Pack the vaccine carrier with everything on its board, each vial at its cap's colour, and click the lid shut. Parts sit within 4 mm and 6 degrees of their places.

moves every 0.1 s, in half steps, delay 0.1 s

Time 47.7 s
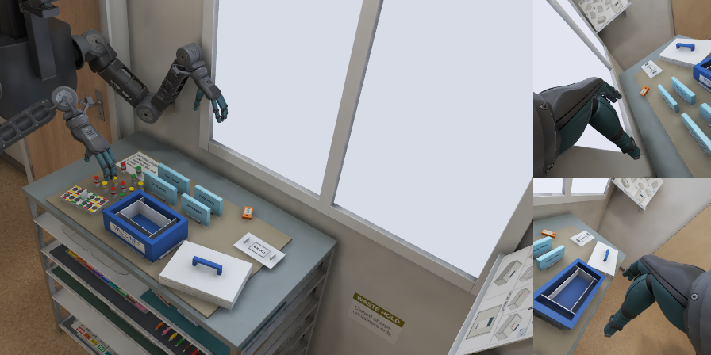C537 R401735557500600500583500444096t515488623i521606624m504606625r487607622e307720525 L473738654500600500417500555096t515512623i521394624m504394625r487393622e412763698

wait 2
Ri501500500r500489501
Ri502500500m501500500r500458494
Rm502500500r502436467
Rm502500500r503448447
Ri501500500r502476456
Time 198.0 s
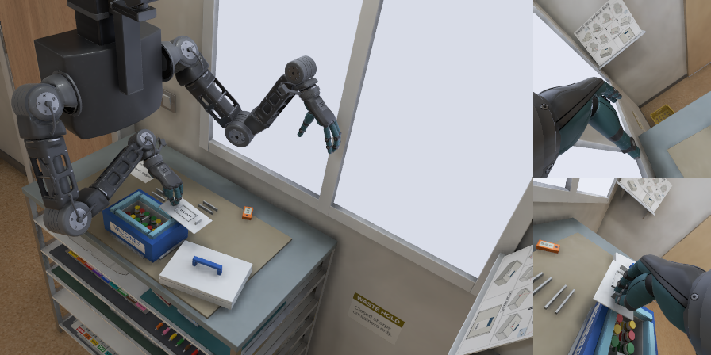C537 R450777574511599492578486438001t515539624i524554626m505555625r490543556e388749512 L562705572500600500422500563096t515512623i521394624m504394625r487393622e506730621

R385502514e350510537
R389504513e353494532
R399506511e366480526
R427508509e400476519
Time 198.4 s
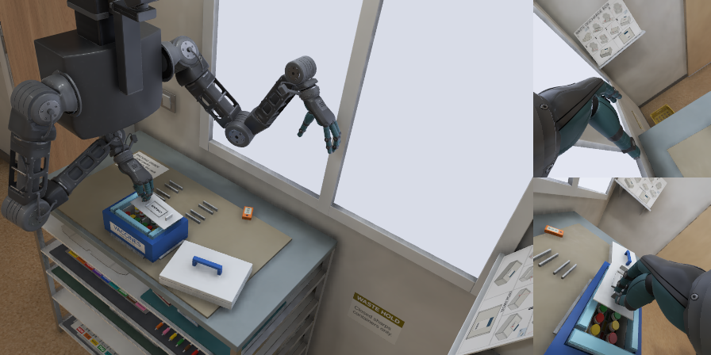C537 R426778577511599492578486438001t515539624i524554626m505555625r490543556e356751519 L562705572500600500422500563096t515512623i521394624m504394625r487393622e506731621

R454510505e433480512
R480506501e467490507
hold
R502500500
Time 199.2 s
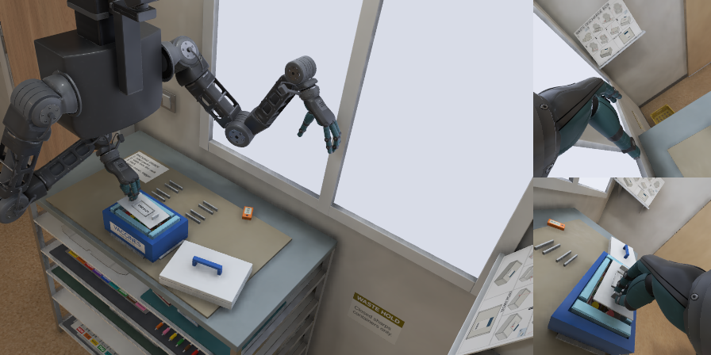C537 R417779577511599491578486438001t515539624i524554626m505555625r490543556e341747522 L562705572500600500422500563096t515512623i521394624m504394625r487393622e506731621

R501514504497498494500
R503528506494498489500
R500534502495498491500
R500532500497500496500
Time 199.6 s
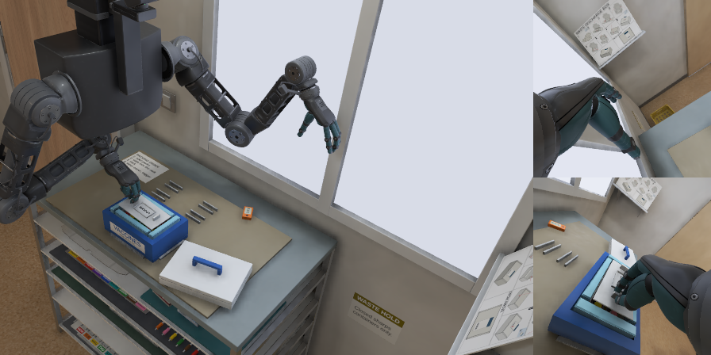C537 R418783578516598489577481440001t515539624i524554626m505555625r490543556e341747522 L562705572500600500422500563096t515512623i521394624m504394625r487393622e506731621

R500528500
R500520502
R500512500
R500506500
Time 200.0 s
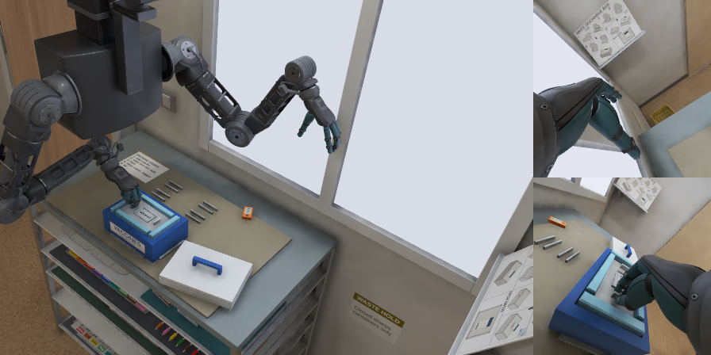C537 R418789578516598488577480440001t515539624i524554626m505555625r490543556e341747522 L562705572500600500422500563096t515512623i521394624m504394625r487393622e506731621

hold
R500500500
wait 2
Rt501509497i498494498m500495498
R500498500t501500500i500499500m500499500
Rt500498500i500502500m500502500
R500494500t500496500i500504500m500504500
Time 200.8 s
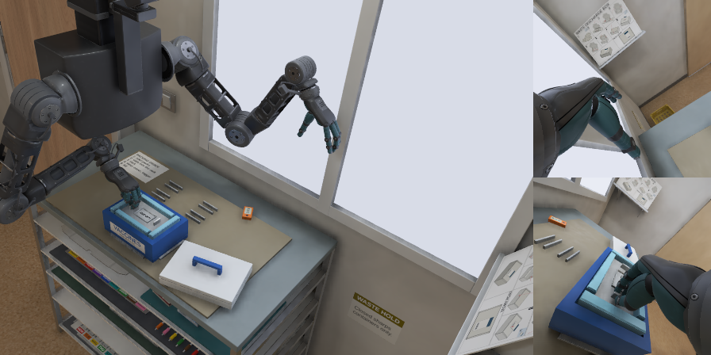C537 R418789578516598488577480440003t515537624i524555626m505555626r490543556e341747522 L562705572500600500422500563096t515512623i521394624m504394625r487393622e506731621

R500472500t500496500i500505500m500505500
R499452504500498500500t500501500i500500499m500500499e502500502
R493458521500490502500t500490500i500512500m500511500r500498504e505502505
R486476543500482502500t500483500i500519500m500518500r500499505e504504512
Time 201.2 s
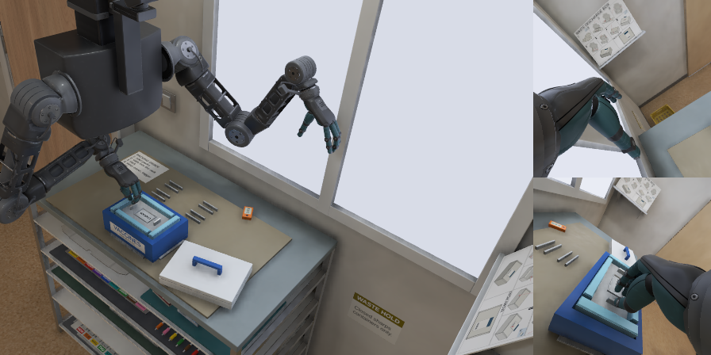C537 R418782579516598488578480441009t515534624i524558625m505559625r490543556e341747522 L562705572500600500422500563096t515512623i521394624m504394625r487393622e506731621

R477488574501468504500i500517500m501517500r500500506e505506521
R469492600503458506500i500510500r500499506e508508529
R465496613503452508500r500499505e511510535
R465498615503450508500i500501500e514510536
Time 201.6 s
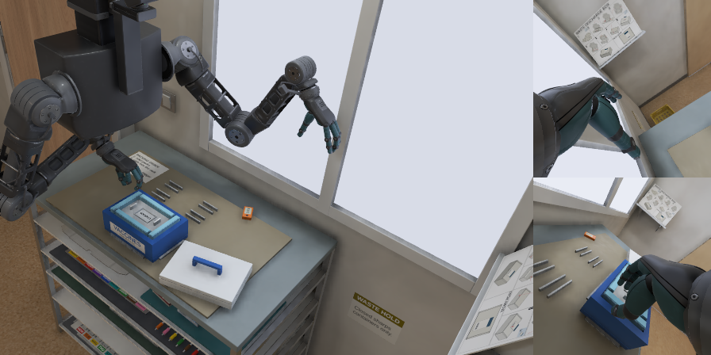C537 R412780596515599493591483462043t515518624i524576626m506576625r490541563e342748526 L562705572500600500422500563096t515512623i521394624m504394625r487393622e506731621

R467500612503452508500e516508538
R469500604503456508500r500500501e516508538
R476500579503466506500
R483500549503478504500
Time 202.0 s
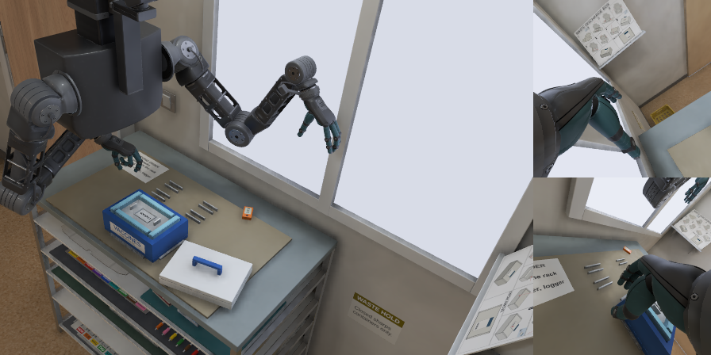C537 R405780619511599499599489494045t515517624i524577626m506577625r490541566e345750534 L562705572500600500422500563096t515512623i521394624m504394625r487393622e506730621

R491500522
R499500506
hold
hold
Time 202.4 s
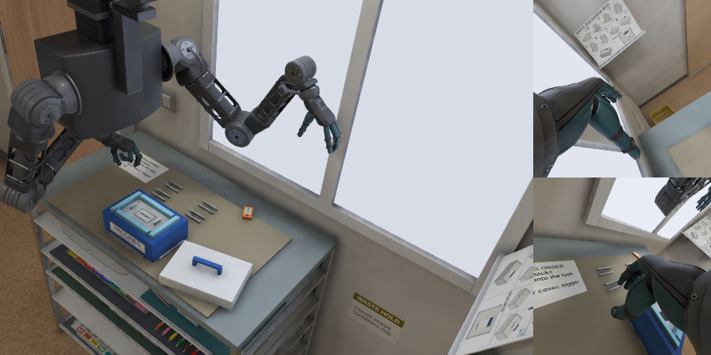C537 R404780624510599500599490500045t515517624i524577626m506577625r490541566e346751537 L562705572500600500422500563096t515512623i521394624m504394625r487393622e506731621

hold
B504500494
B511501484
B520501472
B529502461
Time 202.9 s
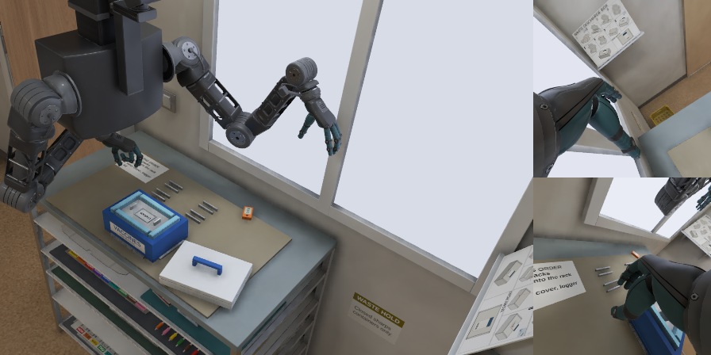C537 R406780623510600500599490498045t515517624i524577626m506577625r490541566e346751537 L563706567500600500423500564096t515512623i521394624m504394625r487393622e508731618

B538503451
R502500500 B545505442
B550508434
B554512428
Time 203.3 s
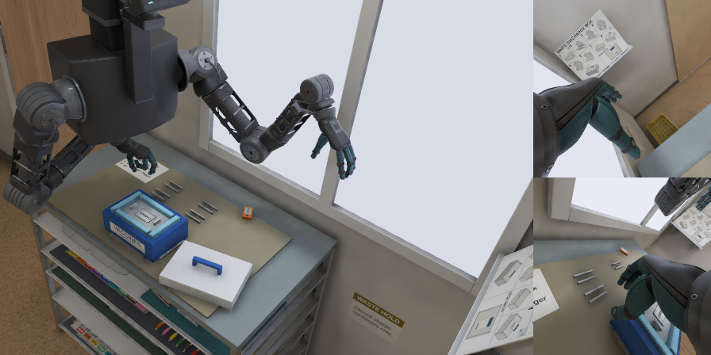C537 R422780613510600499598490484045t515517624i524577626m506577625r490541566e351751537 L570705536500600500433500574096t515512623i521394624m504394625r487393622e523731594

B558515424
B559519421
B559523420
B556526421
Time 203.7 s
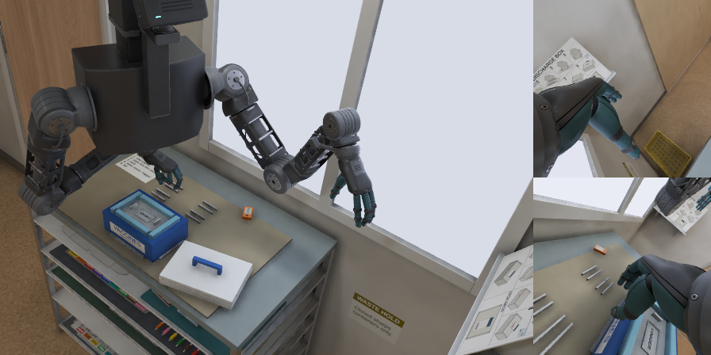C537 R449780595509600497592490463045t515517624i524577626m506577625r490541566e363751537 L577705488500600500451500587096t515512623i521394624m504394625r487393622e543730555

B553528424
B548529429
B541529435
B534527442
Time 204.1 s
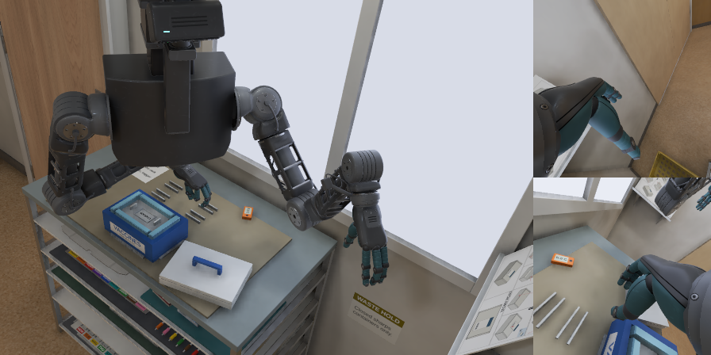C537 R476780576508600495582490443045t515517624i524577626m506577625r490541566e379751539 L576705443500600500472500596096t515512623i521394624m504394625r487393622e558730516

B528523450
B522519460
B515515472
B508509484
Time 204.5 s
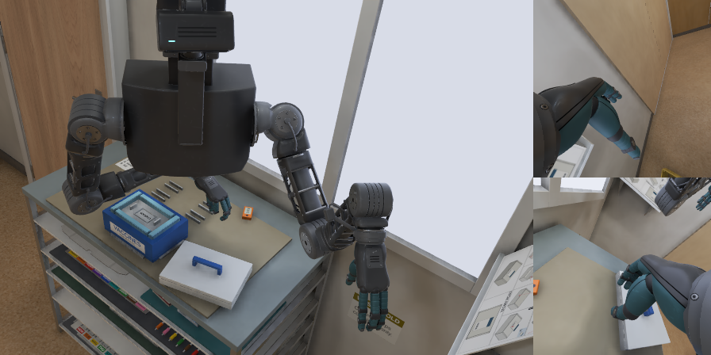C537 R493780563507600493572490431045t515517624i524577626m506577625r490541566e391751542 L571705416500600500487500599096t515512623i521394624m504394625r487393622e565730491

hold
hold
hold
hold
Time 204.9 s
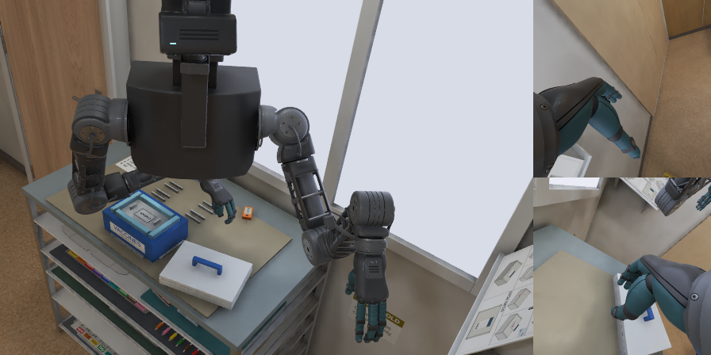C537 R495780561507600493570490429045t515517624i524577626m506577625r490541566e393751542 L570705412500600500490500599096t515512623i521394624m504394625r487393622e566730487

hold
hold
R509508517500492502500
R520520537500482502500
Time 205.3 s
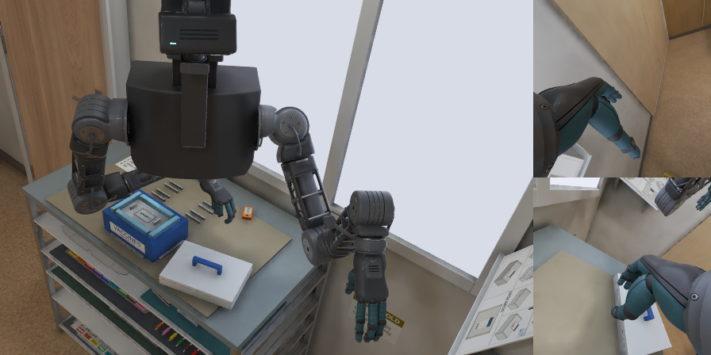C537 R495780561507600493570490429045t515517624i524577626m506577625r490541566e393751542 L570705412500600500490500599096t515512623i521394624m504394625r487393622e566731487

R537536567503470504500
R550548589503460506500e542502526
R558554602503452506500e548498537
R559558608505450505500e557496532
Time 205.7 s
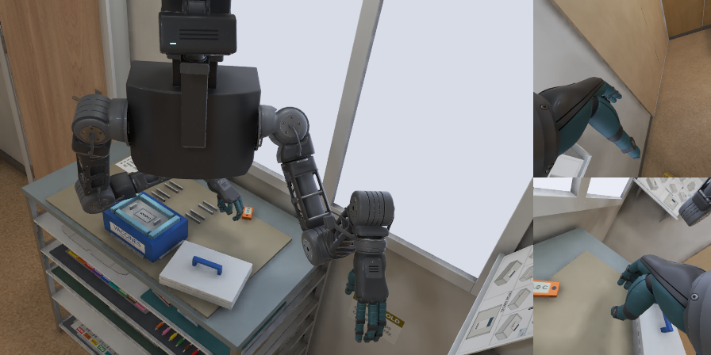C537 R503787574505600495583493445045t515517624i524577626m506577625r490541566e400751545 L570705412500600500490500599096t515512623i521394624m504394625r487393622e566731487

R557558607505452505500e568496522
R554554599503454506500e574496519
R542540577503464506500e559494517
R528526550505476503500e535490519
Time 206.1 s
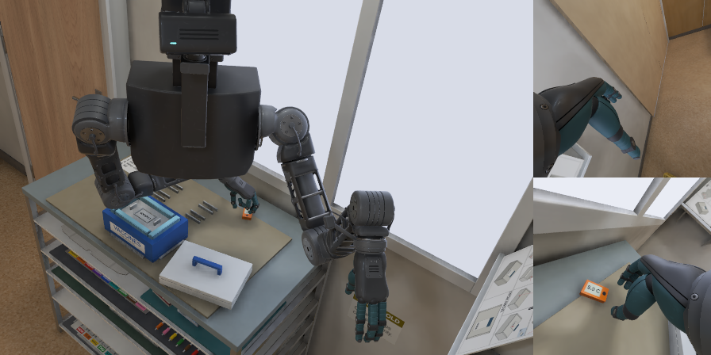C537 R514799596501600498597498477045t515517624i524577626m506577625r490541566e414750551 L570705412500600500490500599096t515512623i521394624m504394625r487393622e566731487

R514514526504488501500e512492514
R503506510502496500500
hold
hold
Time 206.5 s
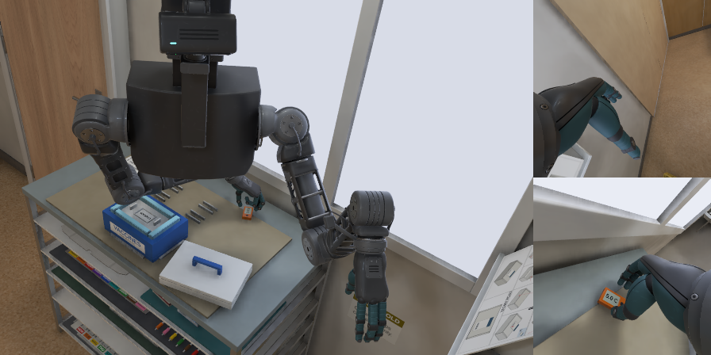C537 R518803603500600500599500488045t515517624i524577626m506577625r490541566e418749554 L570705412500600500490500599096t515512623i521394624m504394625r487393622e566731487

hold
hold
hold
R502520498500498500500e495498509
R501538496t500505500i500494500m500495500e492494515
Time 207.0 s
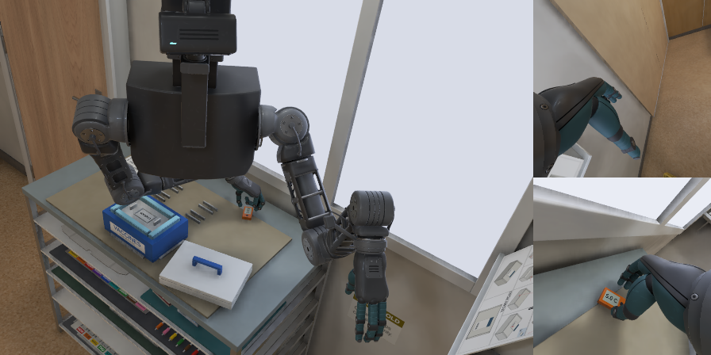C537 R518803603500600500599500488045t515517624i524577626m506577625r490541566e418749554 L570705412500600500490500599096t515512623i521394624m504394625r487393622e566731487

R500536498
R498524500t500505500i500494500m500495500
R500512500t500504500i500494500m500495500
R500506500t500504500i500494500m500495500
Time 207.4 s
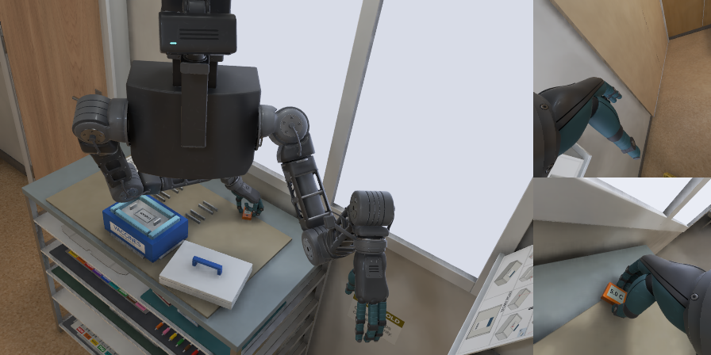C537 R518810603500600500599500489034t515521624i524571626m506571625r490541566e418748556 L570705412500600500490500599096t515512623i521394624m504394625r487393622e566730487

Rt500499500i500499500m500495500
Rt501503499i499497499m500499499
Rt501509498i499495498m500497498r500500498
Rt501515497i499493498m500495498r500500497
R500500500t501515497i499492498m500494498
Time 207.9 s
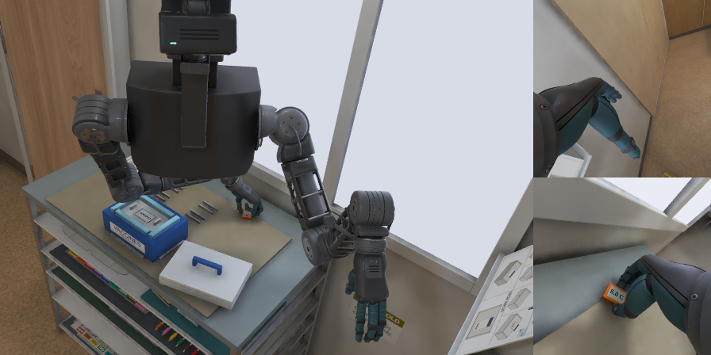C537 R518810603500600500599500489031t515522624i524568625m506569625r490541565e418748556 L570705412500600500490500599096t515512623i521394624m504394625r487393622e566731487

R500496500r500500497
R500490500r500500497
R500486500
Rr500500497
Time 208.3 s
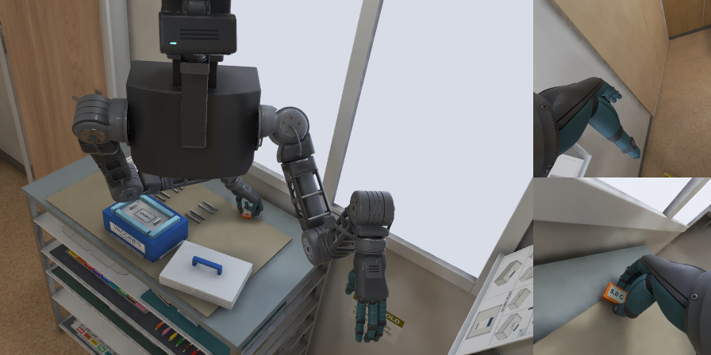C537 R518809603500600500599500489030t515523624i524568625m506569625r490541561e417748556 L570705412500600500490500599096t515512623i521394624m504394625r487393622e566731487

hold
hold
R500496500r500501497 L500496500
R500486500e500488500 L500486500e500486500
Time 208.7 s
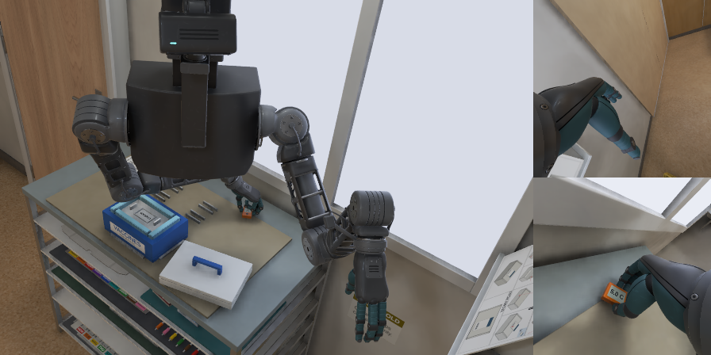C537 R518808603500600500599500489030t515523624i524568625m506569625r490541559e417748556 L570705412500600500490500599096t515512623i521394624m504394625r487393622e566730487

R500472500e500470500 L500472500e500472500
R500458500r500501499e500460500 L500458500e500458500
R500448500e498458500 L500448500e501452496
R500448500e498458500 L500448500e501452494
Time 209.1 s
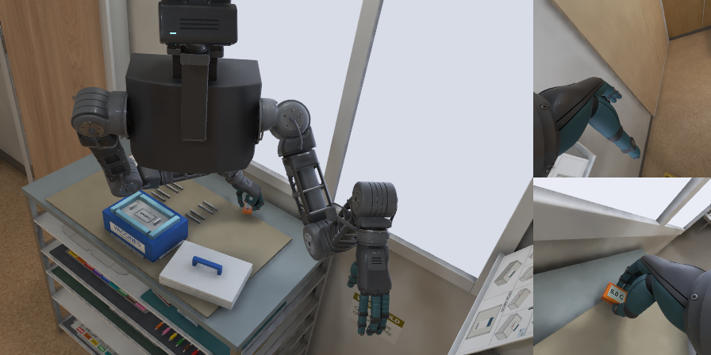C537 R518801603500600500599500489030t515523624i524568625m506569625r490542556e417743556 L570698412500600500490500599096t515512623i521394624m504394625r487393622e566725487

R500456500e498458500 L500456500e500456498
R500460500e500458500 L500462500e500460502
R500458500e500458500 L500458500e500458500
R502458500e500458500 L500458500e500458500
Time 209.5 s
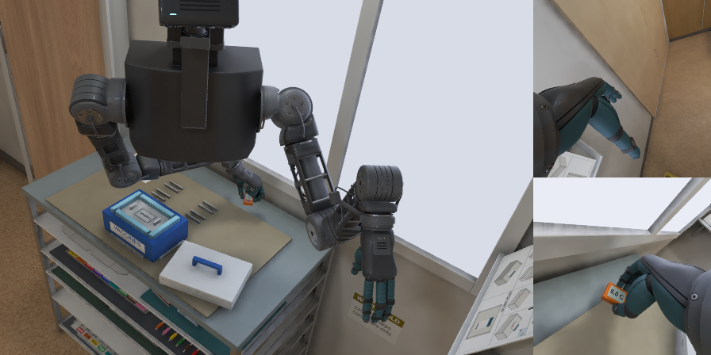C537 R518791603500600500599500489030t515523624i524568625m506569625r490542556e417734556 L570688412500600500490500599096t515512623i521394624m504394625r487393622e566715486

R500460500e500458500 L500460500e500460500
R500460500e500458500 L500462500e500460502
R500458500e500458500 L500458500e500458500
R500464500e502458500 L500464500e499462504
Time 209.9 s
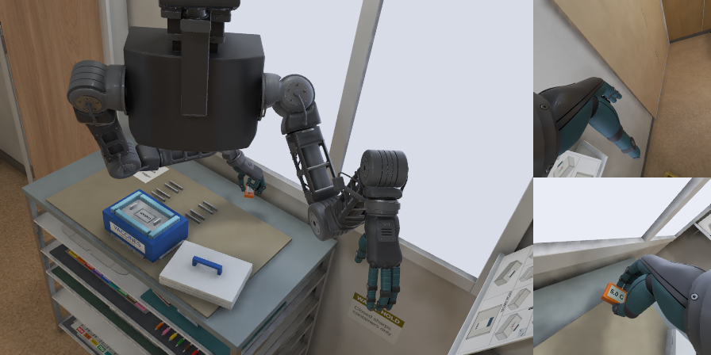C537 R518782603500600500599500489030t515523624i524568625m506569625r490542556e417725556 L570679412500600500490500599096t515512623i521394624m504394625r487393622e566706486

R500476500e504464497 L500476500e497472509
hold
hold
hold
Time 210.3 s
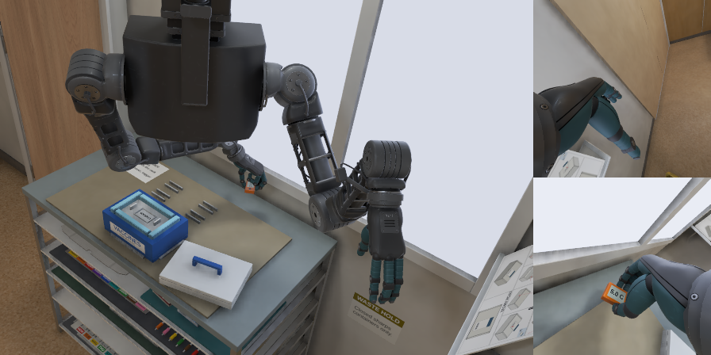C537 R518778603500600500599500489030t515523624i524568625m506569625r490542556e417718556 L570675412500600500490500599096t515512623i521394624m504394625r487393622e566700487

hold
hold
R483500495500494500500
R463502485500488500500
R433504474500478500500
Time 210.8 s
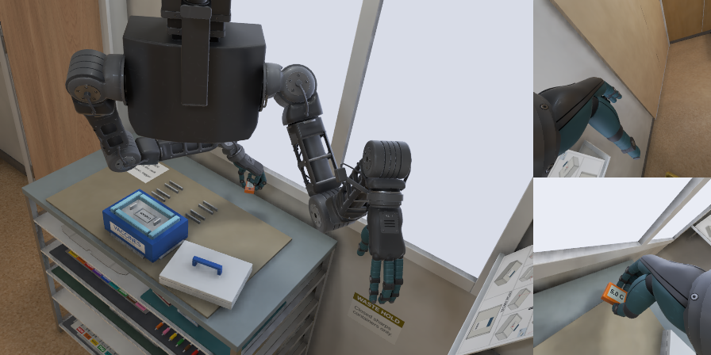C537 R517778603500600500600500490030t515523624i524568625m506569625r490542556e416719555 L570675412500600500490500599096t515512623i521394624m504394625r487393622e566701487

R410504465500470500500
R393504460500464500500e408514415
R391504460500462500500e413506406
R392506458500464500500e417496405
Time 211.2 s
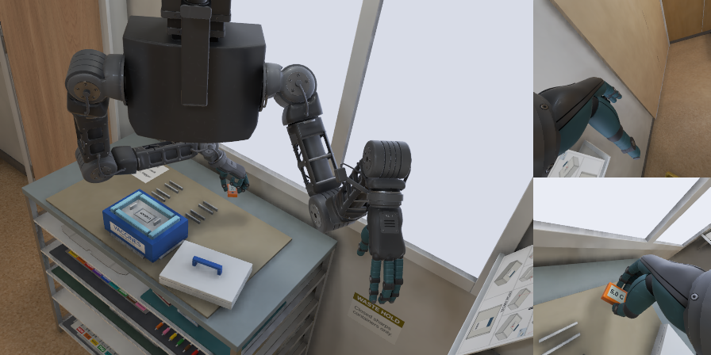C537 R499779596500600500599500511030t515523624i524568625m506569625r490542556e400722542 L570675412500600500490500599096t515512623i521394624m504394625r487393622e566701487

R390506458500464500500e421486407
R390506458500464500500e425476406
R390504458500464500500e431468407
R390504458500464502500e431460417
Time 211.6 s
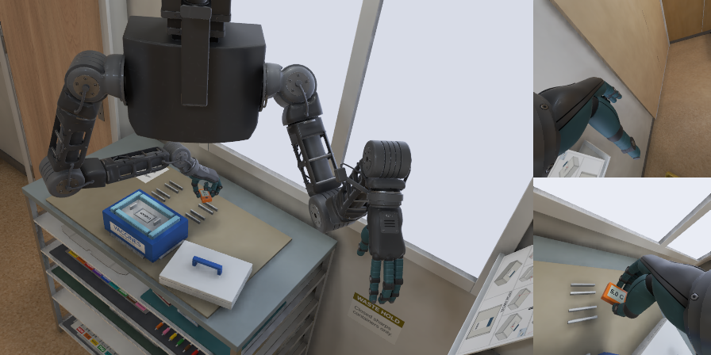C537 R476780587501600500593500537030t515523624i524568625m506569625r490542556e382719522 L570675412500600500490500599096t515512623i521394624m504394625r487393622e566701487

R390506458500462502500e424450439
R393506460500462500500e420440455 L500500500
R393506460500464500500e420434466
R395506459500464500500e425432473
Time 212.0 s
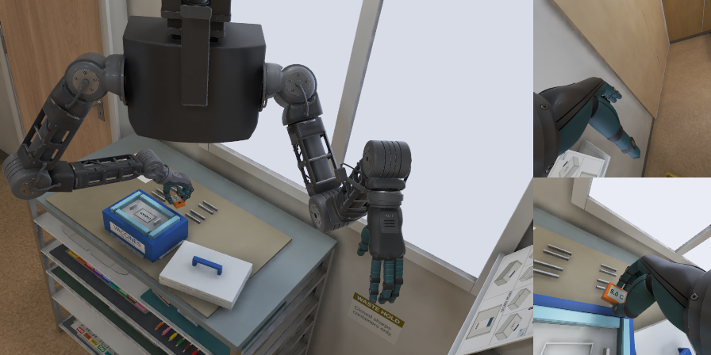C537 R453781578500600500579500561030t515523624i524568625m506569625r490542556e366709508 L570675412500600500490500599096t515512623i521394624m504394625r487393622e566701487

R401506462500466500500e436434479
R425506471500474500500e454448489
R453506481500484500500e471466496
R478504491500492500500e488486500
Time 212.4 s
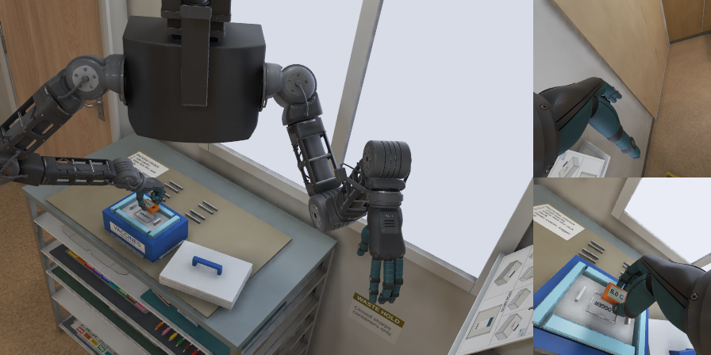C537 R432782570500600500563500578030t515523624i524568625m506569625r490542556e352695504 L570675412500600500490500599096t515512623i521394624m504394625r487393622e566701487

R493502497
hold
hold
hold
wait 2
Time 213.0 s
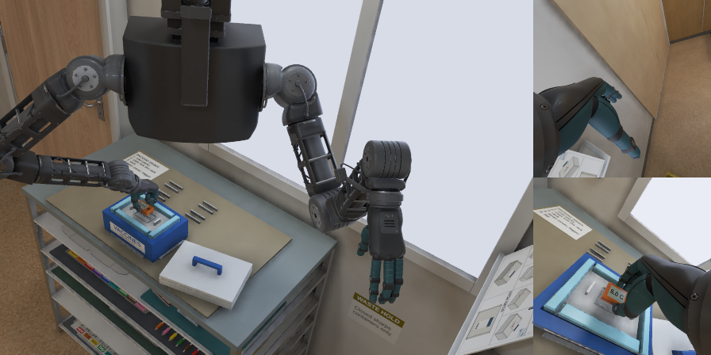C537 R430783569500600500560500580030t515523624i524568625m506569625r490542556e351693503 L570675412500600500490500599096t515512623i521394624m504394625r487393622e566701487

R502512500e502504510
R504524499500502502500e503510518
R504526501
R502522500
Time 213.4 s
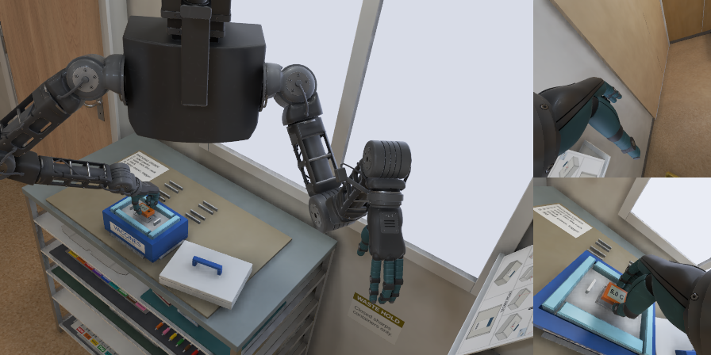C537 R430786569499600500560500580030t515523624i524568625m506569625r490542556e351694505 L570675412500600500490500599096t515512623i521394624m504394625r487393622e566701487

R500516498
R500512500
R500506500
R500504500
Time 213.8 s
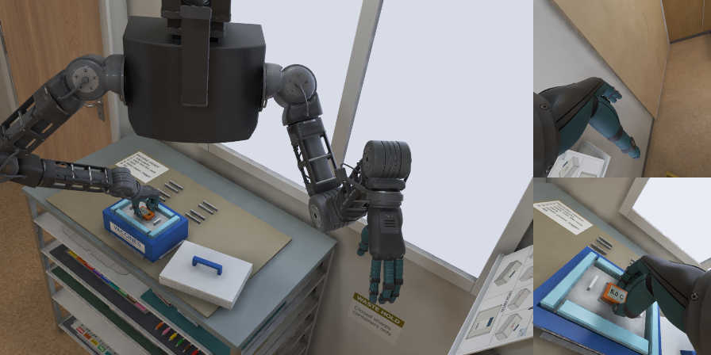C537 R430789569499600500560500580030t515523624i524568625m506569625r490542556e353696506 L570675412500600500490500599096t515512623i521394624m504394625r487393622e566701487

hold
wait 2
R500498500t501507498i500497499m500497499
Rt500501500i500499500m500499500
R500496500t500498500i500502500m500502500
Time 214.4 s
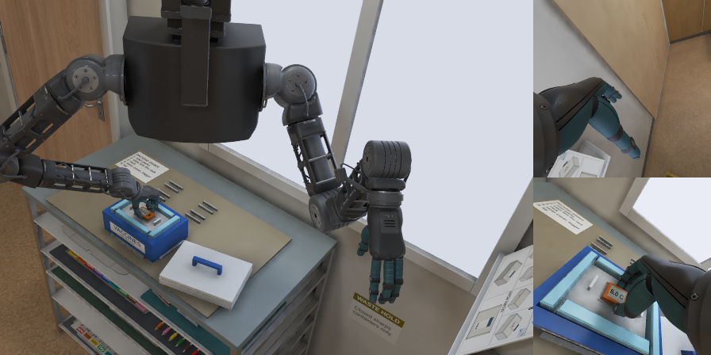C537 R430790569499600500560500580030t515523624i524568625m506569625r490542556e353696506 L570675412500600500490500599096t515512623i521394624m504394625r487393622e566701487

R500494500t500496500i500504500m500504500
R500478500i500504500m500504500
R504464497t500506500i500497500m500496500r500498510
R518468485500498500500t500505500m500495500
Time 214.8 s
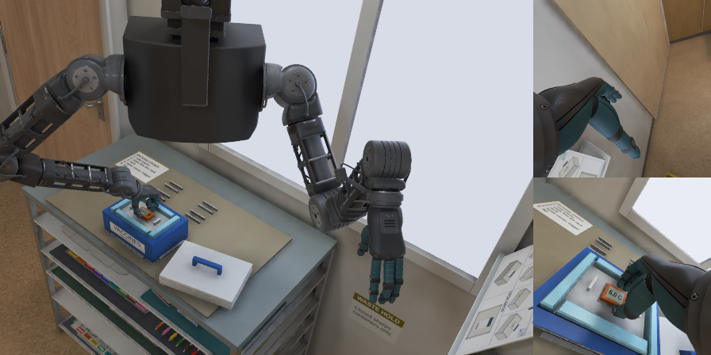C537 R430787569500600500560500580038t515519624i524572625m506572625r490542556e352695506 L570675412500600500490500599096t515512623i521394624m504394625r487393622e566701487

R542480467500494500500t500505500
R569490447500490500500t501500500i500499500m499500500
R585494432500486500500t501505499i499497499m500498499r500500499
R594498425500486500500t500503500i500499500m500499500r500500501
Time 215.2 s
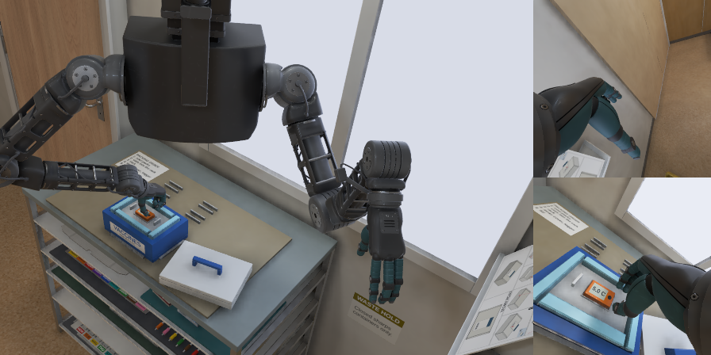C537 R438782563499600500557500582028t515524624i524567625m506567625r490540566e356698500 L570675412500600500490500599096t515512623i521394624m504394625r487393622e566701487

R594500425500486500500t500503500i500498500m500498500r500499500
R594500425500486500500t500507499i500496499m500496499r500500498
R596500425500484500500t500501500i500499500m500499500r501500500
R596502425500486500500t500499501i500502501m500501501r500500501
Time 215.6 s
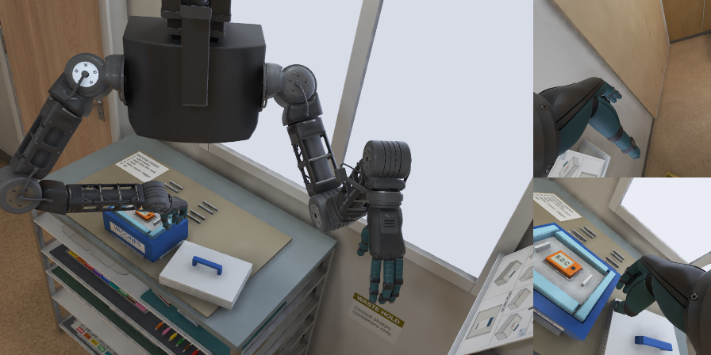C537 R458782547500600500548500588022t515528624i524565625m506565625r490540565e374704485 L570675412500600500490500599096t515512623i521394624m504394625r487393622e566701487

R594504425500486498500m500503501
R592512427500486498500i500502500
R586520430500486500500t500499500
R561528452500492500500
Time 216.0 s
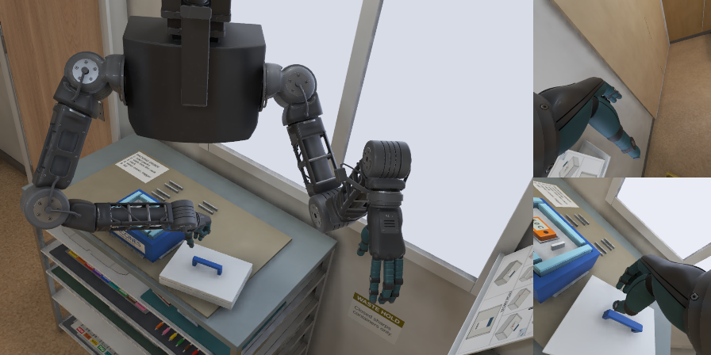C537 R478783531500600500538500592024t515527625i524566626m506567625r490540566e395705474 L570675412500600500490500599096t515512623i521394624m504394625r487393622e566701487

R532530473500496500500
R511522492
R504508497
hold
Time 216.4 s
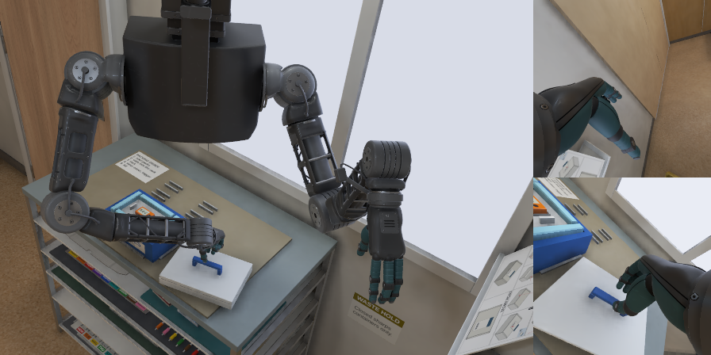C537 R488788524500600500534500594025t515527624i524567625m506567625r490540566e405706473 L570675412500600500490500599096t515512623i521394624m504394625r487393622e566701487

hold
hold
hold
hold
R498518498
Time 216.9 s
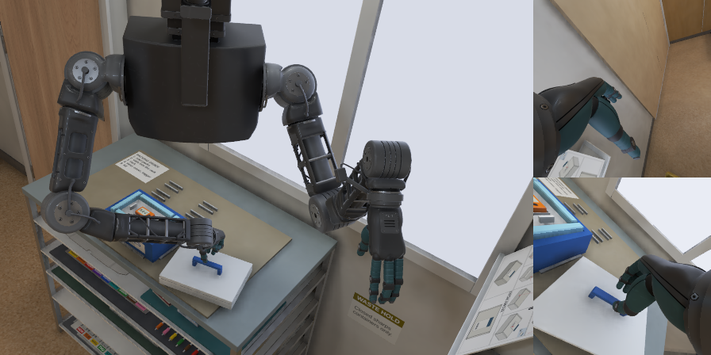C537 R488789524500600500534500594025t515527624i524567625m506567625r490540566e404706473 L570675412500600500490500599096t515512623i521394624m504394625r487393622e566701487

R497534496t500505500i500496500m500495500
R500532498
R500522500t500505500i500496500m500495500
R500512500t500505500i500496500m500495500
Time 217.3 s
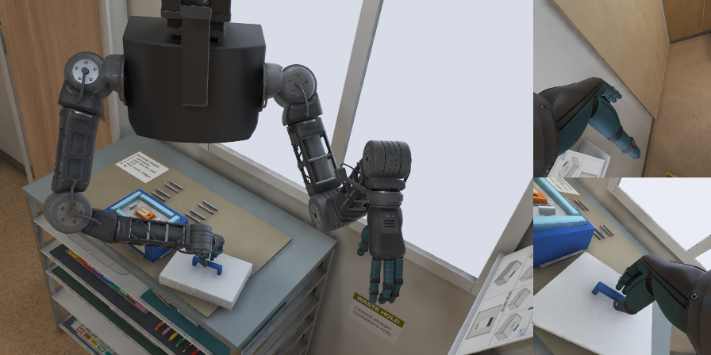C537 R487794523500600500534500594017t515531624i524563625m506563625r490540566e405708475 L570675412500600500490500599096t515512623i521394624m504394625r487393622e566701487

R500506500t500504500i500496500m501500500
Rt500499500i500496500m500501500
R500502500t500503499i500499500m500498499
Rt500508498i499497499m499495499r500501498
R500500500t501514496i499496498m500493498r500500497
